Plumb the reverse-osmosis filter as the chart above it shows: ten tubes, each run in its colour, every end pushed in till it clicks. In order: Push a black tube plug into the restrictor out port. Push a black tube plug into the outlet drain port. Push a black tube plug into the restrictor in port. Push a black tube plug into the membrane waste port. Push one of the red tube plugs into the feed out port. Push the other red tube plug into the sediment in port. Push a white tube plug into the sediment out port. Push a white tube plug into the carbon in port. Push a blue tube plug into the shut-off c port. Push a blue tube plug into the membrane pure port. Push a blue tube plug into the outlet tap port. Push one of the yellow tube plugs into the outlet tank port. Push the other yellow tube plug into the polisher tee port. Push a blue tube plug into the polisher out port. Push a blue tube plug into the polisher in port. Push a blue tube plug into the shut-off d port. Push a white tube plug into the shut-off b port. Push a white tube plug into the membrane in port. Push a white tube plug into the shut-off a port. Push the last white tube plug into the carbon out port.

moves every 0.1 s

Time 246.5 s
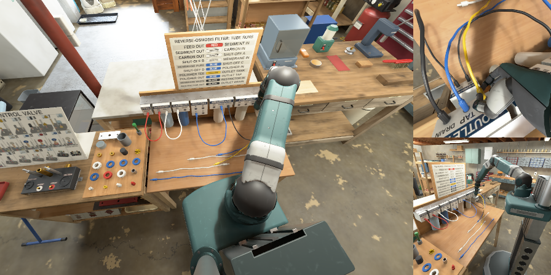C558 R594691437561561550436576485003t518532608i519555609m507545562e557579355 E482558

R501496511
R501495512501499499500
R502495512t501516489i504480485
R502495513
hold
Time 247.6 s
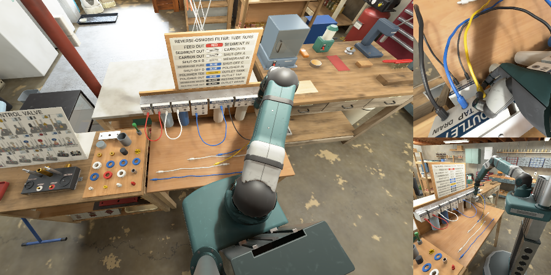C558 R594691439561561551437576484002t520534606i519557610m507545562e557581356 E482558

R501498501t500496500i500503500
R500498499t500494501i500504500
R499497496t498487500i498515498m500499505
R494492489t498492500i498516497m500498507
R490488482t497496500i498510498m500499508
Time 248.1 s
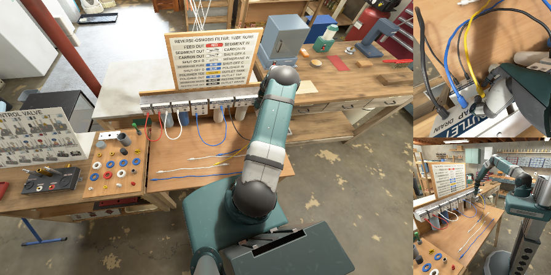C558 R594689437561561551437576485020t519523607i518571608m507544567e557577354 E482558

R487486473500502501500t498500500i499501499m500500506
R488486466501506502500i500497500m499500505
R490487463503514504500
R492489463505522507500
R489492460506527509500m500500501
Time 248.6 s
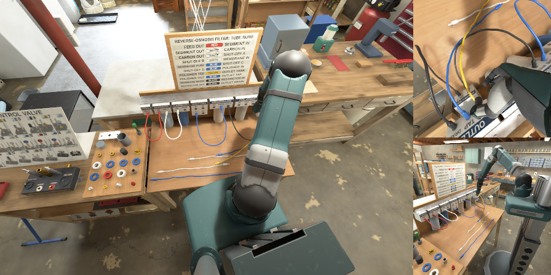C558 R588683420566562543431573501020t517522607i517571607m506543574e554562346 E482558

R484496456507530511500
R477504456508531512500
R471513459508531513500
R465522464508531514500
R462528468509530515500
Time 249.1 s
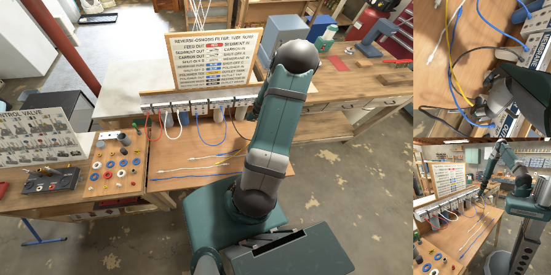C558 R578685400568571518430556544020t517523607i517571607m506543574e550553341 E482558

R460530470509530516500
R460530470509529517500
R459530470508529518500
R459531469508528519500
R460531469508528519500
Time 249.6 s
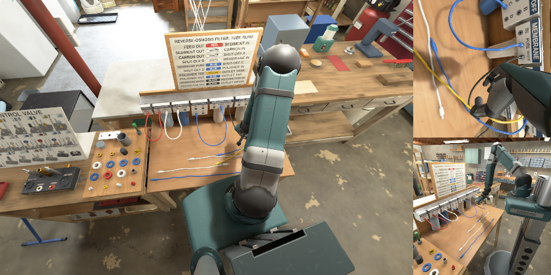C558 R555703381545589497455526586020t517523607i517571607m506543574e545560347 E482558

R460532468508527520500
R460532468508526521500
R461531469507525521500
R464528471506523521500
R468526473505519519500
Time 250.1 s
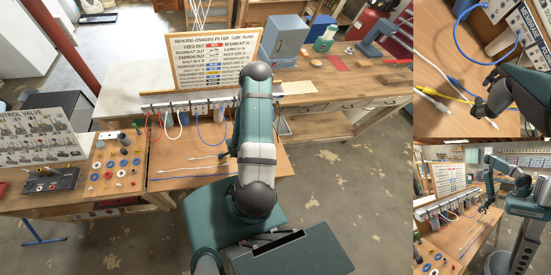C558 R535719365509600496494504600020t517523607i517571607m506543574e537579359 E482558

R473522477504515516500
R477518481503512514500
R481514486502507510500
R485512489501502505500
R491507493
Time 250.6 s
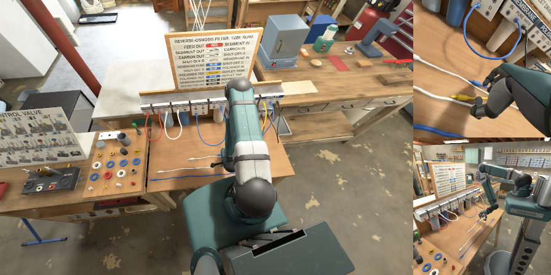C558 R523728356488599501511500599020t517523607i517571607m506543574e528596363 E482558

R496503497500499501500
R498501499
hold
hold
hold
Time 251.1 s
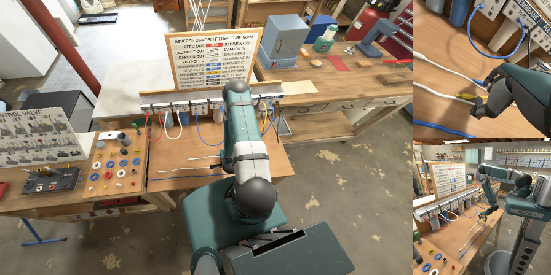C558 R522729356487599501510500599020t517523607i517571607m506543574e527597363 E482558

hold
R496507500t500505500i500495500
R493515500500499501500
R492520500500499501500
R494521501500499501500i500497500
